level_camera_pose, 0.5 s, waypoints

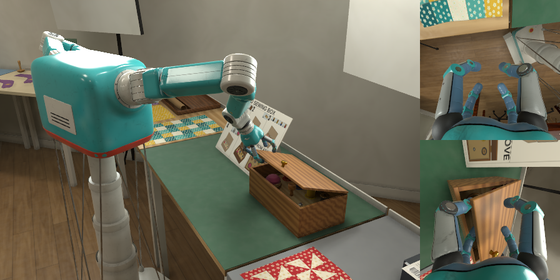R 177 634 1319, 50 84 22, 83 -39 -40, 67, tips 0 -40 123, 39 0 123, 0 40 123, -40 0 123. L -476 626 1835, 1 100 0, 89 -1 -46, 45, tips 0 29 123, 29 0 123, 0 -29 123, -30 0 123. Base. Camera 825, -1 40 92, 100 3 0
R544659580550584522583461460067t500500500i500500500m500500500r500500500 L381657709501600500589499454045t500500500i500500500m500500500r500500500 B500500500

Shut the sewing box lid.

R542663579551583523583460460066t500501500r499500500 L381657709501600500589499454046t500501500
